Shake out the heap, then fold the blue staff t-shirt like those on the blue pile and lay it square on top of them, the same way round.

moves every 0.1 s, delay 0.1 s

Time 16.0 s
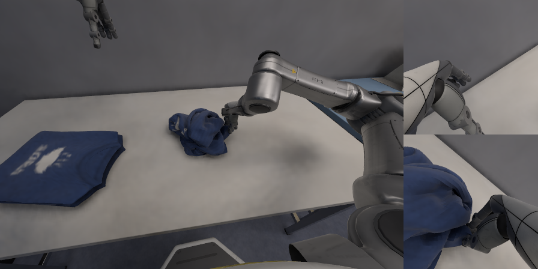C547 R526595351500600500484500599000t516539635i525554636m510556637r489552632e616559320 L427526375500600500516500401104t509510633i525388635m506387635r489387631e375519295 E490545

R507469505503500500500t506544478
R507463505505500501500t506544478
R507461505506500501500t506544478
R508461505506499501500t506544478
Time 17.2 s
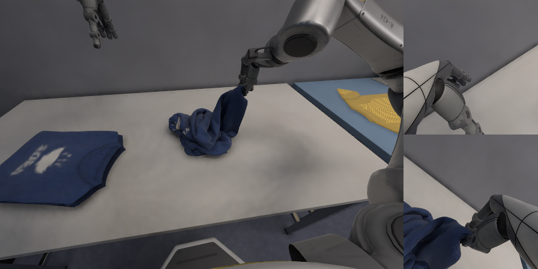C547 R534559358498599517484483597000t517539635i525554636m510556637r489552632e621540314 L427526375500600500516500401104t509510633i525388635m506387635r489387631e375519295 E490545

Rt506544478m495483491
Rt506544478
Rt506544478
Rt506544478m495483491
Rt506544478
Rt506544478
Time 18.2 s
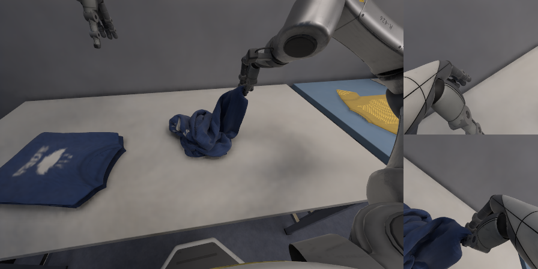C547 R534559358497599517484483597000t517539635i525554636m509557638r489552632e621541314 L427526375500600500516500401104t509510633i525388635m506387635r489387631e375520295 E490545

R499476498t506543478e499481501 L499476498e502480502
R500473499t506543478e499479501 L499474499e503478502
R500478499t506544478e499482501 L500478499e502481502
R500480499t506544478e499483501 L500480499e501482502
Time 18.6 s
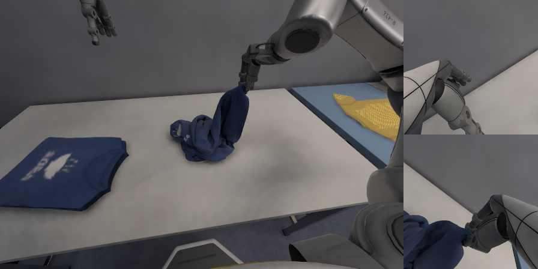C547 R534557358497599517484483597000t517539635i525554636m509557638r489552632e621541315 L427524375500600500516500401104t509510633i525388635m506387635r489387631e376519295 E490545

R499480499t506544478e500482501 L500480499e501481502
R499478499t506544478e499481501 L500479498e501480502
R500477498t506543478e500480501 L500478498e501480502
R500477498t506543478e500480500 L499477498e501479502
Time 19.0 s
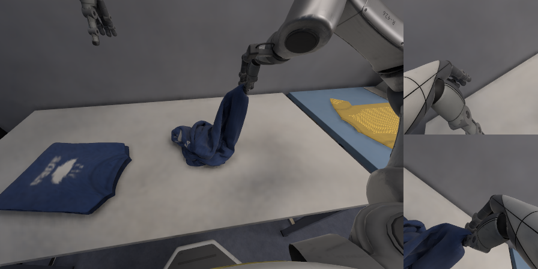C547 R534557358497599517484483597000t517539635i525554636m509557638r489552632e621541315 L427525375500600500516500401104t509510633i525388635m506387635r489387631e376520295 E490545

R500478499t506544478e500480501 L499478499e501480502
R499478499t506544478e500480501 L500478499e501480502
R499477499t506544478e499479501 L500477499e501479502
R500477498t506543478e500479501 L500477498e501478501
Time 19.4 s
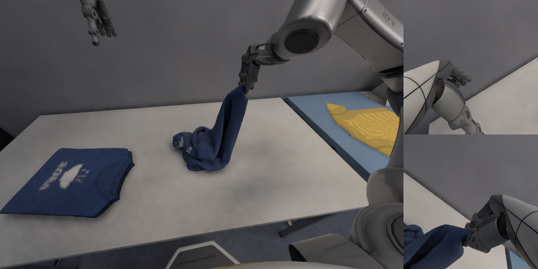C547 R534558358498599517484483597000t517539635i525554636m509557638r489552632e621541314 L427525375500600500516500401104t509510633i525388635m506387635r489387631e376520295 E490545

R500477498t506543478e500480500 L499477498e501479501
R500479499t506544478e500482501 L500479498e501481501
R499479499t506544478e499482501 L500480499e501482502
R499479499t506544478e499482501 L500480499e501481502
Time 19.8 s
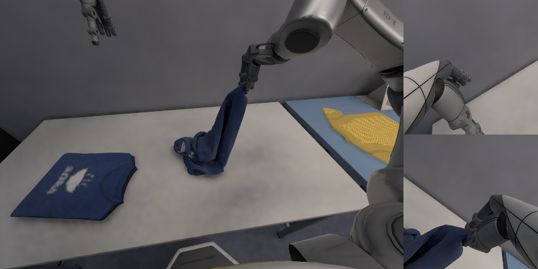C547 R534558358498599517484483597000t517539635i525554636m509557638r489552632e621541314 L427525375500600500516500401104t509510633i525388635m506387635r489387631e376519295 E490545

R500478499t506543478e499481501 L499479498e501481502
R500479499t506543478e500481501 L499478498e501481502
R500478498t506544478e500480501 L500478498e501480502
R500478498t506544478e500480501 L500478499e501479502
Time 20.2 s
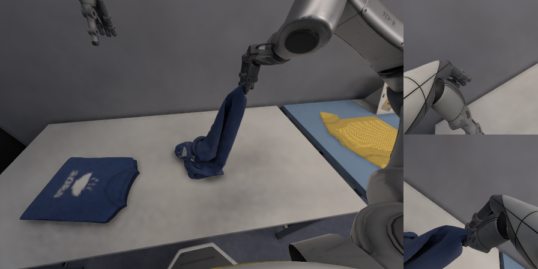C547 R534558358498599517484483597000t517539635i525554636m509557638r489552632e621540314 L427525375500600500516500401104t509510633i525388635m506387635r489387631e376519294 E490545

R499480498t506544478e500481500 L500480499e500480501
R499484499t506543478e500484500 L499485498e499484501
R499490499t506543478e500491501 L499491498e499492501
R500495499t506544478 Le501497502
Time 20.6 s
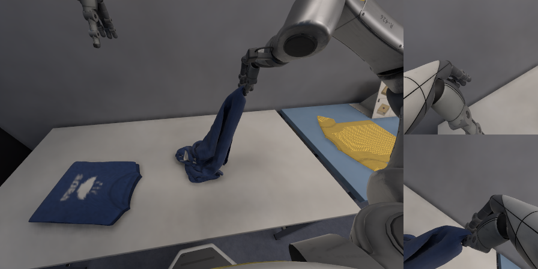C546 R534559358498599517484483597000t517539635i525554636m509557638r489552632e621541314 L427526375500600500516500401104t509510633i525388635m506387635r489387631e375520294 E490545

Rt506544478
R500498499t506544478
Rt506543478
Rt506543478
Rt506544478 L500498498
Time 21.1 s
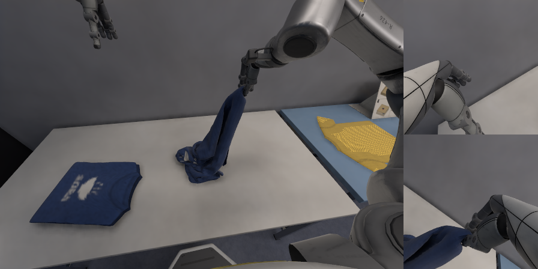C547 R534559358498599517484483597000t516539635i525554636m509557638r489552632e621541314 L427527375500600500516500401104t509510633i525388635m506387635r489387631e375520294 E490545

Rt506544478
Rt506544478
Rt506543478
Rt506543478
Rt506544478
Rt506544478
Rt506544478
R496489499502499501500t506543478
R492473500504498502500t506543478
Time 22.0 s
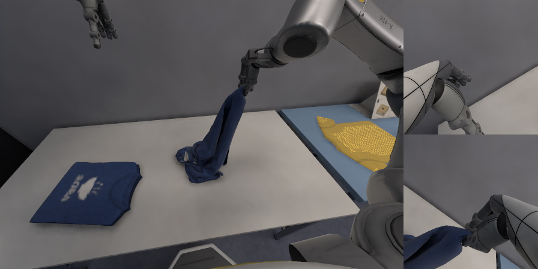C547 R534559358498599517484483597000t517539635i525554636m509557638r489552632e621541314 L427526375500600500516500401104t509510633i525388635m506387635r489387631e375519294 E490545

R488463500505497502500t506544478
R487460500506497501500t506544478
R487460501506497501500t506544478
R488460501506497502500t506543478
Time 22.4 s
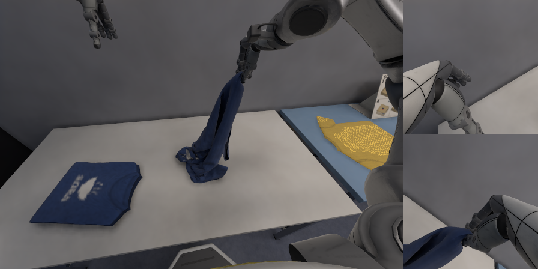C547 R529546359495597523480476595000t517539635i525554636m509557638r489552632e617536317 L427526375500600500516500401104t509510633i525388635m506387635r489387631e375519294 E490545

R488460501506497502500t506543478
R488460501506497502500t506543478
R487461501506497502500t506543478
R487461501506497502500t506543478
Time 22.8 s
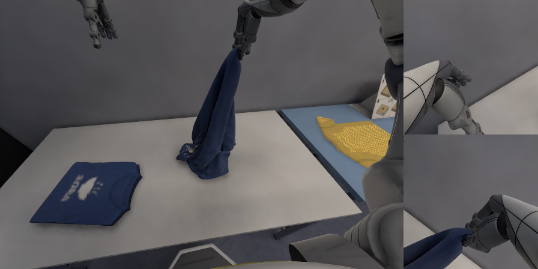C547 R524530361492595531477468592000t517539635i525554636m509557638r489552632e612529320 L427526375500600500516500401104t509510633i525388635m506387635r489387631e375519294 E490545

R488461501507497502500t506543478
R488461501507497502500t506543478
R488460501506497502500t506543478
R488460501506497502500t506543478e483488507
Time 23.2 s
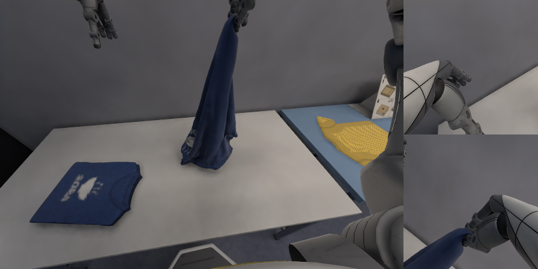C547 R519513362488591539474460588000t517539635i525554636m509557638r489552632e606522322 L427526375500600500516500401104t509510633i525388635m506387635r489387631e375519294 E490545

R487461501507497502500t506543478
R488462501507497502500t506543478
R490461501506497502500t506543478
R494460501506497503500t506543478
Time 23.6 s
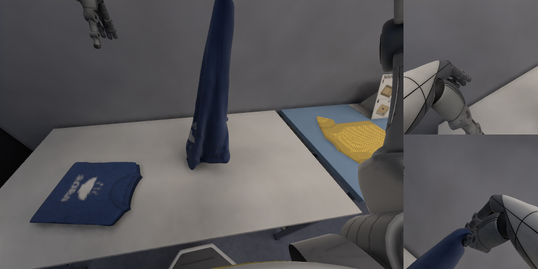C547 R514497364484588545471452583000t517539635i525554636m509557638r489552632e599515324 L427527375500600500516500401104t509510633i525388635m506387635r489387631e375519294 E490545

R497461501506497503500t506543478
R498462501506497503500t506543477
R498462501506497503500t506543477
R497461501506497503500t506543478
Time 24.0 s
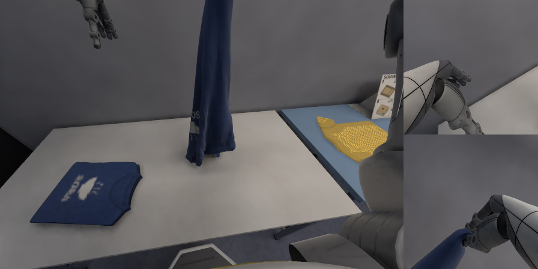C547 R512483365480584550470446578000t517539635i525554636m509557638r489552632e595509323 L427527375500600500516500401104t509510633i525388635m506387635r489387631e375519294 E490545

R497461501506497503500t506543478
R497461501506498503500t506543478e487491501
R497461502507498503500t506543477
R497462502507497503500t506543477
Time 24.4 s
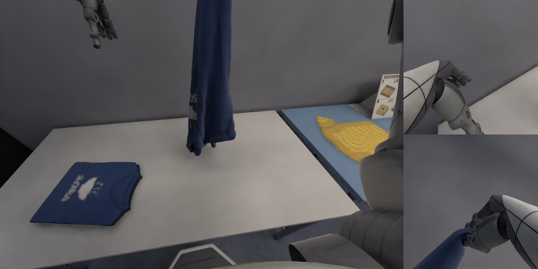C547 R510465367474578556469438572000t517539635i525554636m509557638r489552632e591503322 L427526375500600500516500401104t509510633i525388635m506387635r489387631e375519294 E490545

R497462501506497503500t506543477
R498462501506497503500t506543478
R497461501506497503500t506543478
R497461502506497503500t506543477
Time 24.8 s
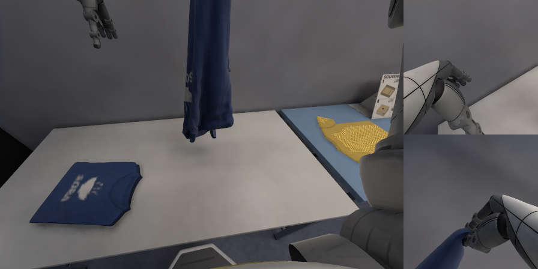C547 R508448368469573561468431565000t517539635i525554636m509557638r489552632e585497321 L427526375500600500516500401104t509510633i525388635m506387635r489387631e375519294 E490545

R497462502507497503500t506543477
R497462502507498504500t506543477
R499472500505498503500t506543477
R499486498t506543478
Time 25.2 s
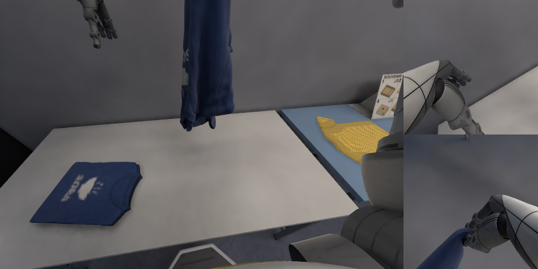C547 R507432370463566565468425558000t517539635i525554636m509557638r489552632e579490318 L427526375500600500516500401104t509510633i525388635m506387635r489387631e376519294 E490545

Rt506543478
Rt506543478
Rt506543478
R501499498t506543478
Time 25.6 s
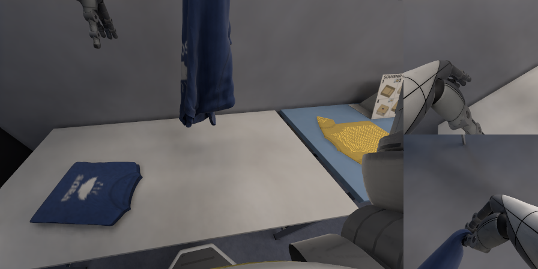C547 R507429370462565566468424556000t517539635i525554636m509557638r489552632e578489318 L427526375500600500516500401104t509510633i525388635m506387635r489387631e376519294 E490545

Rt506543478 L500499498
R501499497t506543478
Rt506543478
R501499497t506543478
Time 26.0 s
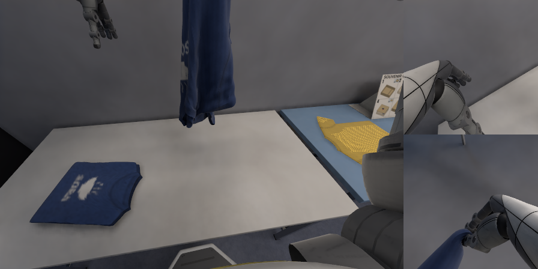C547 R507429370462564566468423556000t517539635i525554636m509557638r489552632e578489318 L427526375500600500516500401104t509510633i525388635m506387635r489387631e375519294 E490545

Rt506543478
Rt506543478
Rt506543478
Rt506543478 E500493
Rt506543478 E502470
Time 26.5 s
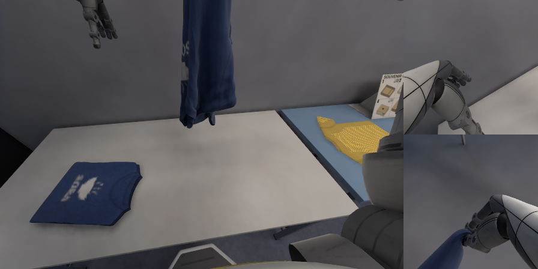C546 R507429370462564566468423556000t517539635i525554636m509557638r489552632e578489318 L427526375500600500516500401104t509510633i525388635m506387635r489387631e375519294 E490545

Rt506543478 E504438
Rt506543478 E506410
Rt506543478 E507397
Rt506543478 E506406
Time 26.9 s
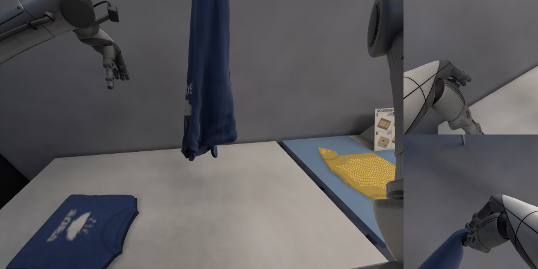C532 R509434368463564567469423557000t517539635i525554636m509557638r489552632e580495315 L429532374500600500515500401104t509510633i525388635m506387635r489387631e376525295 E491530

Rt506543478 E504435
Rt506543478
Rt506543478
Rt506543478
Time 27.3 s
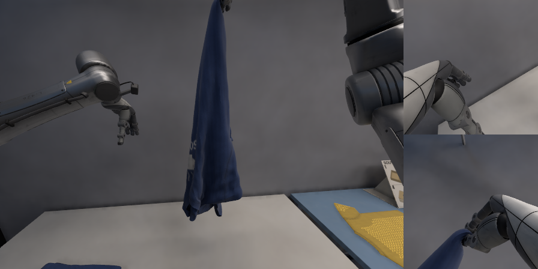C516 R511441368464564568470423557000t517539635i525554636m509557638r489552632e581501314 L431538375500600500513500401104t509510633i525388635m506387635r489387631e378531296 E492515

Rt506543478
Rt506543478
Rt506543478
Rt506543478 Lt500499500i500501500m500501500r500501500
R500500497499497502500t506543478 L499501497501500496500t501496501i500504501m500505500r500505500
R498501496496492505500t506543478 L497504496502500492500t501493501i500507501m500508500r500508500
R497502496495490507500t506543478e496512511 L495505495502499490500i500507500m500510500r500510500
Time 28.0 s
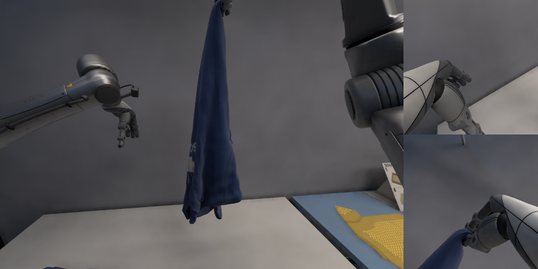C516 R511441368464564567470423557000t517539635i525554636m509557638r489552632e581501314 L432538375500600500513500401104t509509633i525389635m506388635r489387631e377532296 E492514

R496502496495489507500t506543478 L495506495502499489500t501496500i500504500m500505500r500505500
R497503497495489506500t506543477 L495506495502500488500t501497499i500503499m500505500r500505500
R497503496495489506500t506543477 L496505494503500489500t500497500i500504500
R497503496495489507500t506543478 L496505494503499489500t501496500
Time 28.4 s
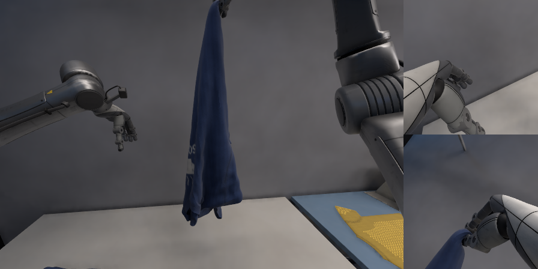C516 R509442367449565556469425558000t517539635i525554636m509557638r489552632e581506318 L430541374515599503514501401090t510502634i525396636m506397635r489397631e370537292 E492514

R497502495494489507500t506543478 L496506495502499489500t500494501i500503501m500502500
R498502496494489506500t506543478 L496506495502500489500t500500499i500501500m500501500
R497503496495489506500t506543477 L496506495502500489500t500499500
R497503496495489507500t506543477 L495506495502499488500t500501500m500499500
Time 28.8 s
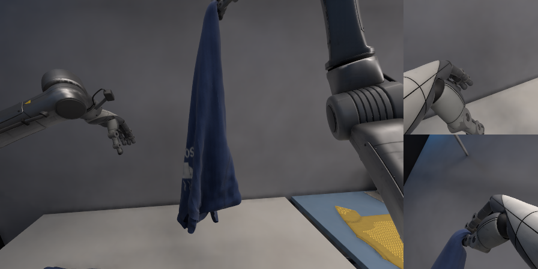C516 R507443365433563540466427559000t517539635i525554636m509557638r489552632e579510321 L429544372532594507515502401080t511497634i525401636m506401635r489399631e364543287 E492514

R497503497494490507500t506543477 L496506495502499488500
R497503497494490507500t506543478 L496506495503500489500
R496503496495489507500t506543478 L497507495503500489500
R497503496495489506500t506543477 L496507495502499489500
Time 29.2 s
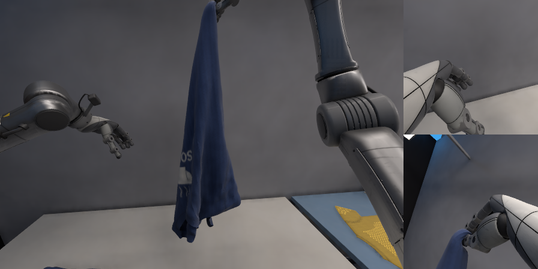C516 R505445363423558524464428559000t517539635i525554636m509557638r489552632e578515324 L428547371547587510516503401081t511498634i525401636m506400635r489399631e358549281 E492514

R497503496495489506500t506543477 L497506495502499489500
R496503496494489507500t506543477 L496506495502500489500
R496504497494489507500t506543478 L496507495502500489500
R496503497495489507500t506543478 L496507495502500489500
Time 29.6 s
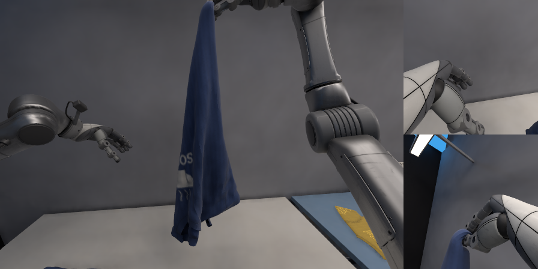C516 R503446362415552507461429559000t517539635i525554636m509557638r489552632e575520328 L427549370561578514518503402081t511498634i525400636m506400635r489399631e354555274 E492514

R497504497495489507500t506543478 L497507495502499489500e492511485
R497504496495489506500t506543477 L497507495503499488500e492512484
R497504496494489506500t506543477 L497507495503499489500e493515486
R496503495494489507500t506543477 L497507494502500489500
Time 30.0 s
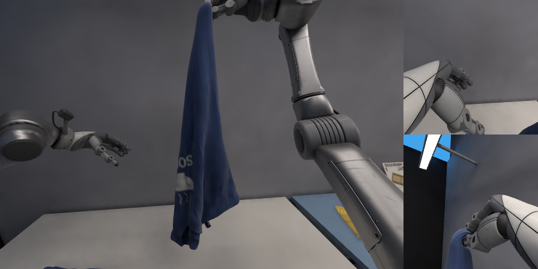C516 R501448360411544490459429558000t517539635i525554636m509557638r489552632e571526332 L425552368572567517519503402081t511498634i525400636m506400635r489399631e350560267 E492514

R496504497494489507500t506543478 L497507495502500489500
R496504497495489507500t506543478 L497507496502499489500
R496504496495489506500t506543478 L498507495502499489500
R496503496495489506500t506543478 L498507495503500489500
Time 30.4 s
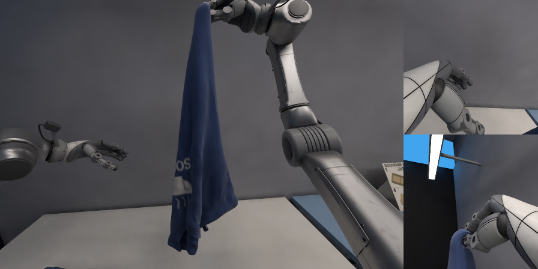C516 R499450359410533472457430557000t517539635i525554636m509557638r489552632e566533335 L424555367582554519521503402081t511498634i525400636m506400635r489399631e347567261 E492514

R496503496494489507500t506543478 L498507495503500489500
R496504496494489507500t506543478 L498507495502500489500
R496504496495490506500t506543478 L498507495502499489500
R498502497497493504500t506543478 L499505497502499492500
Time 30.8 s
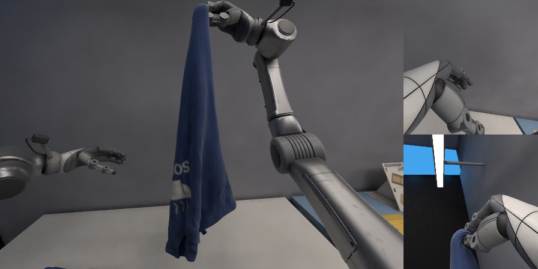C516 R497451357413522456454430555000t517539635i525554636m509557638r489552632e560538337 L423558365589539521521503402081t511498634i525400636m506400635r489399631e346573255 E492514

R500501498498497502500t506543478
Rt506543478 L502499498
Rt506543478
Rt506543478
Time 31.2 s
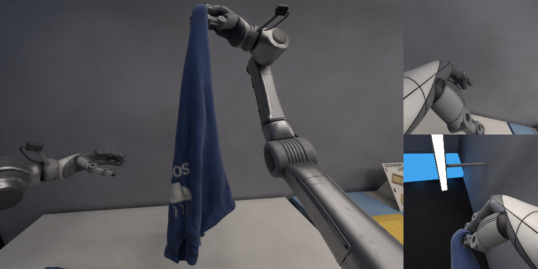C516 R496452356415518450453430555000t517539635i525554636m509557638r489552632e557541338 L423559365592533522523503403081t511498634i525400636m506400635r489399631e346576253 E492514

Rt506543478
Rt506543478
Rt506543478 L502498498
Rt506543478 L503498498
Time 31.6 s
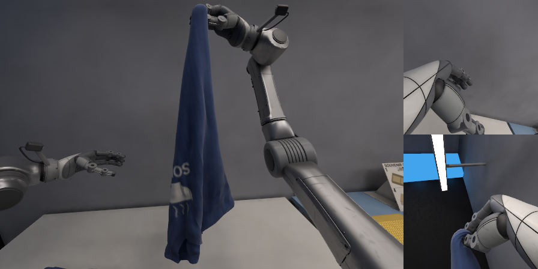C516 R495452356415517450453430555000t517539635i525554636m509557638r489552632e557541338 L422559365592533522523503403081t511498634i525400636m506400635r489399631e346576253 E492514

Rt506543478
Rt506543478
Rt506543478
Rt506543478
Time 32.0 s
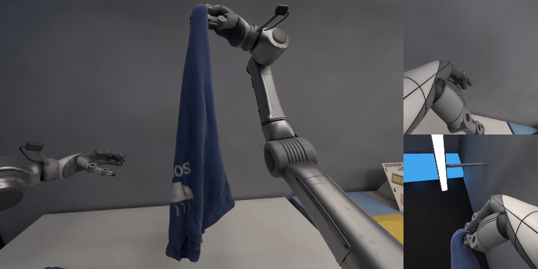C516 R496452356415517450453430555000t517539635i525554636m509557638r489552632e557541338 L423559365592533522523503403081t511498634i525400636m506400635r489399631e346576253 E492514

Rt506543478 E509506
Rt506543478 E524518
Rt506543478 E535526
Rt506543478 E531523
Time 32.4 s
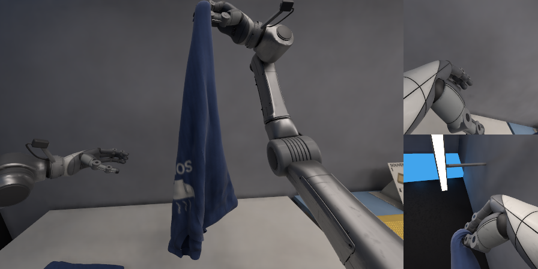C516 R498451356414518451454430555000t517539635i525554636m509557638r489552632e559541337 L425559366592533521521503402081t511498634i525400636m506400635r489399631e346576255 E493515

Rt506543478
Rt506543478
Rt506543478
Rt506543478
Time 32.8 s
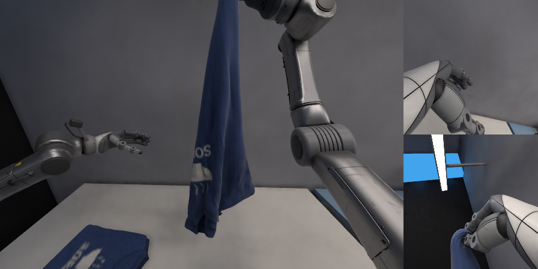C521 R513449355409518462461430561000t517539635i525554636m509557638r489552632e571539328 L442557373594533510509503400081t511498634i525400636m506400635r489399631e350574273 E500520

Rt506543478
Rt506543478
Rt506543478
Rt506543478
Rt506543478 L506498501500503500500t500499500i500503500m500503500r500503500
Rt506543478 L516495506499507499500t501497500i500505500m500505500r500505500
Rt506543478 L525493511499511498500m500505500r500505500
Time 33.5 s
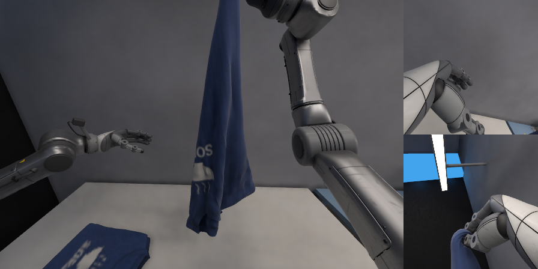C521 R514449355409518462462430561000t517539635i525554636m509557638r489552632e572539328 L443556374594533508507503400081t511498634i525401636m506400635r489400631e351574275 E500520

Rt506543478 L528492513499513498500t501497500i500503500m500504500r500504500
Rt506543478 L528492512499512498500t501497500
Rt506543478 L528491511499512498500i500502500
Rt506543478 L528491511499512498500t500489500i500507500m500503500
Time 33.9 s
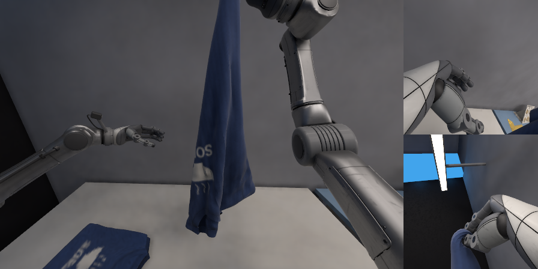C521 R514450355409517462462430561000t517539635i525554636m509557638r489552632e572539328 L454554378595530491490501401072t511494634i525406635m506406635r489406631e359577288 E500520

Rt506543478 L528491511499512498500t500499500i500501500m500501500
Rt506543478 L528492511499512498500i500499500m500499500
Rt506543478 L528492511499512498500i500496500m500499500
Rt506543478 L528492512499512498500m500499500
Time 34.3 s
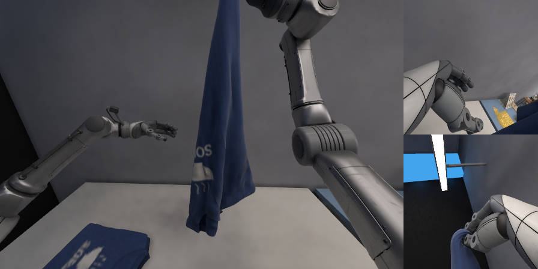C521 R513449355409517462462430561000t517539635i525554636m509557638r489552632e572539328 L465550383593526473472500404066t512490634i525408636m506407635r489406631e372579303 E500520

Rt506543478 L528492512499512498500
Rt506543478 L528492512499512498500
Rt506543478 L528492511499512498500
Rt506543478 L528492511499512499500
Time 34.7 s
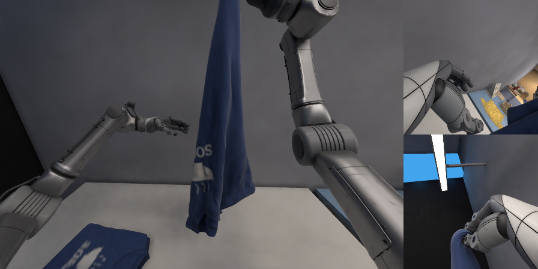C521 R513449355409517462462430561000t517539635i525554636m509557638r489552632e572539328 L478547388586522453452500412070t512492634i525406636m506406635r489406631e387578316 E500520

Rt506543478 L528492511499512499500
Rt506543478 L523493509500509498500
Rt506543478 L513496503500504499500
Rt506543478 L503498499
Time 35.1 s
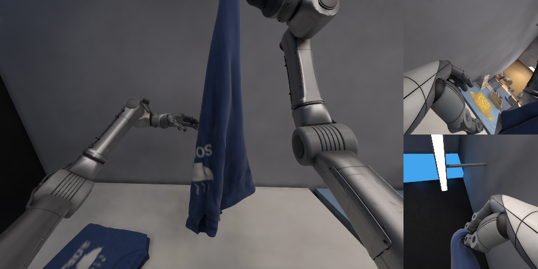C522 R514449355409517462462430561000t517539635i525554636m509557638r489552632e571539328 L488544392578519440439500421070t512492634i525406636m506406635r489406631e404573325 E500520

Rt506543478
Rt506543478 L498499498500500500500
Rt506543478
Rt506543478 L501499499
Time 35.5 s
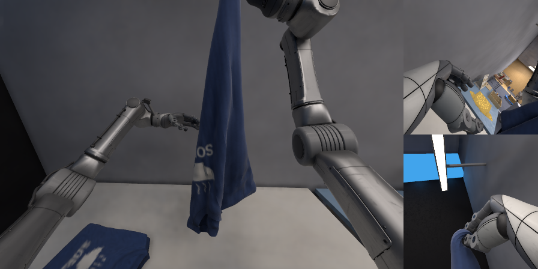C521 R514449355409518462462430561000t517539635i525554636m509557638r489552632e572539328 L488544392578519440439500421070t512492634i525406636m506406635r489406631e406572326 E500520

Rt506543478
Rt506543478
Rt506543478
Rt506543478
Rt506543478
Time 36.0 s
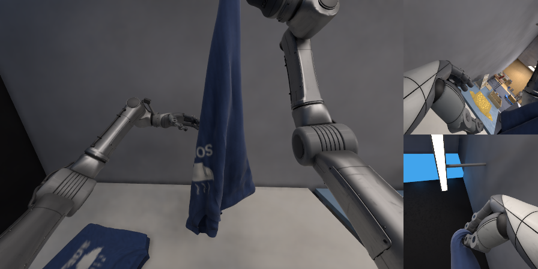C521 R514449355409517462462430561000t517539635i525554636m509557638r489552632e571539328 L488544392578519440439500421070t512492634i525406636m506406635r489406631e406572326 E500520

Rt506543478
Rt506543478
Rt506543478
Rt506543478
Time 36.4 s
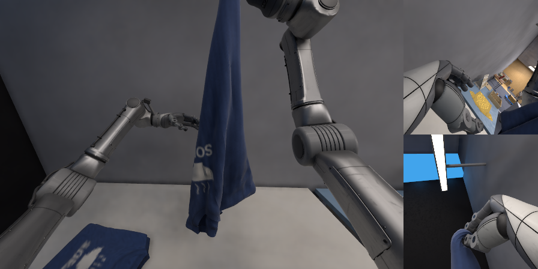C521 R514449355409517462462430561000t517539635i525554636m509557638r489552632e571539328 L488544392578519440439500421070t512492634i525406636m506406635r489406631e406572326 E500520

Rt506543478
Rt506543478
Rt506543478
Rt506543478
Rt506543478
Rt506543478
R500500497t506543478 L502499497502502501500r500502500
R498501495t506543478e493503502 L504499494506505504500t500493500i500503500m500502500
R497502495t506543478e494504502 L507498492509507506500t500499500i500501500m500501500
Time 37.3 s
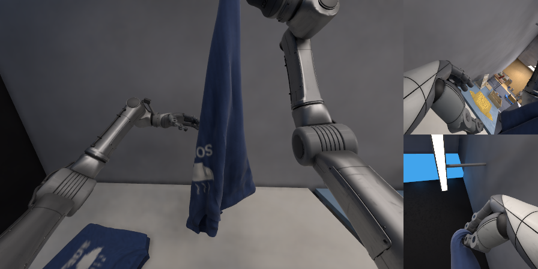C521 R513450355409517462462430561000t517539635i525554636m509557638r489552632e572539328 L488544392577520440438500421070t512492634i525406636m506406635r489406631e406572326 E500520

R497502495t506543478 L507499492510508507500t500496500i500502500m500502500
R498503494t506543478 L507499492510508508500t500501500
R498503494t506543478 L507499492509508508500
R497503495t506543478 L507499492509508507500
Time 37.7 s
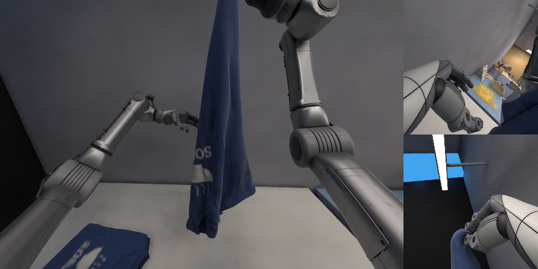C521 R512451353409517463462430561000t517539635i525554636m509557638r489552632e570541328 L490545389567536435430504429064t512488634i525408636m506408635r489408631e411566328 E500520

R496503495t506543478 L507499492510509507500
R496503494t506543478 L506499492510509507500
R497502494t506543478 L507498491510508507500
R497502494t506543478 L507499491510508507500
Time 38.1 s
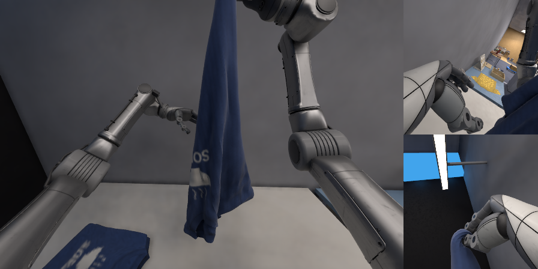C521 R511452352409517462462430561000t517539635i525554636m509557638r489552632e570543329 L492546387555551434421506439065t512489634i525409636m506408635r489408631e417559330 E500520

R497502494t506543478 L507499491510508507500
R497503495t506543478 L507499491509508507500
R497503495t506543478 L507500491509508508500
R497503495t506543478 L507500491510508507500
